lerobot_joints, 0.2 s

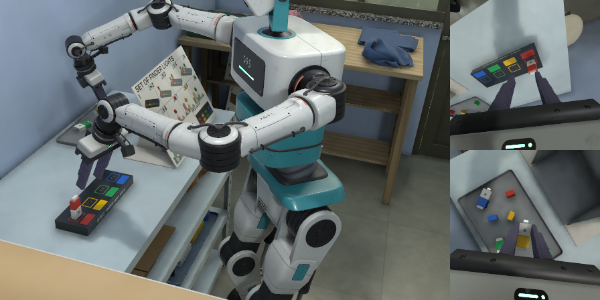R joints 97 53 -125 55 -75 89 165, 436 -538 96, -36 -9 -93, -23 97 0, 29. L joints 84 20 -87 80 -98 66 6, 576 -2 157, 24 -32 -92, 81 58 0, 50. Torso joints 384. Base. Camera 708 1246 962, -33 -80 -50, -93 35 4
{"right_j1.pos": 96.6, "right_j2.pos": 53.4, "right_j3.pos": -124.9, "right_j4.pos": 55.5, "right_j5.pos": -75.1, "right_j6.pos": 89.4, "right_j7.pos": 164.6, "right_grip.pos": 22, "left_j1.pos": 83.8, "left_j2.pos": 20.3, "left_j3.pos": -86.9, "left_j4.pos": 80.0, "left_j5.pos": -98.3, "left_j6.pos": 66.4, "left_j7.pos": 5.6, "left_grip.pos": 39, "t1.pos": 384.0, "forward.pos": 0.0, "left.pos": 0.0, "turn_left.pos": 0.0}

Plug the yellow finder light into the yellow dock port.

{"right_j1.pos": 102.2, "right_j2.pos": 53.2, "right_j3.pos": -123.6, "right_j4.pos": 57.1, "right_j5.pos": -76.3, "right_j6.pos": 94.1, "right_j7.pos": 163.2, "right_grip.pos": 14, "left_j1.pos": 84.0, "left_j2.pos": 27.3, "left_j3.pos": -83.3, "left_j4.pos": 87.4, "left_j5.pos": -91.1, "left_j6.pos": 68.0, "left_j7.pos": -9.4, "left_grip.pos": 39, "t1.pos": 384.0, "forward.pos": -0.2, "left.pos": 0.0, "turn_left.pos": 0.0}
